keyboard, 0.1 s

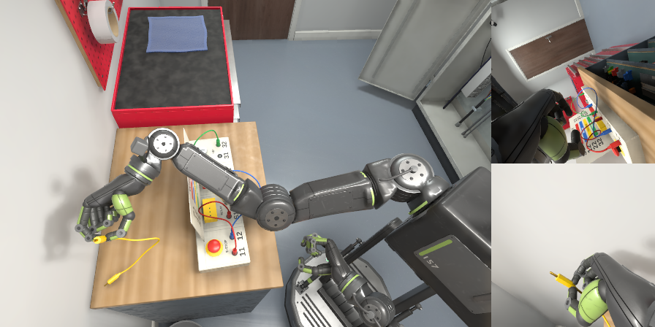R -236 558 155, 7 38 -92, -100 0 -8, 0, tips 18 37 106, 19 56 107, 6 45 62, -10 43 56, -22 42 51. L 186 773 206, -92 31 25, -27 -1 -96, 15, tips 17 -26 106, 17 -68 108, 6 -44 74, -10 -40 66, -21 -39 59. Base. Camera 901, 5 85 52, 100 -6 0

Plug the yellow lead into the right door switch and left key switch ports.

R> d1 r25 k6 q1
